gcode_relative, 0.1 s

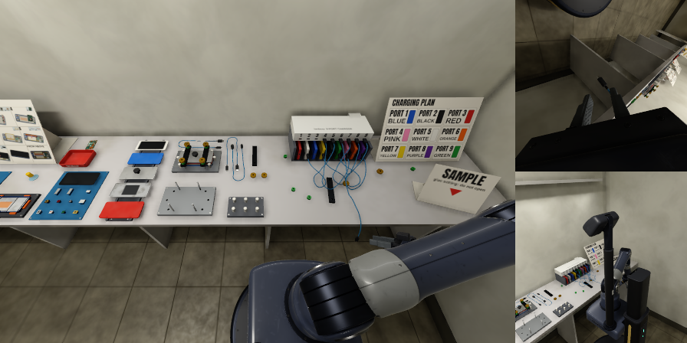R 286 -314 747, 40 71 -58, -50 70 51, 34. Base. Head 0 52. Camera 15 151 1541, 61 0 -79, 0 -100 0

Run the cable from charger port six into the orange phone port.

G91 G1 X1.4 Y5.0 Z-5.3 A0.0 B-5.3 C2.0 S27.8
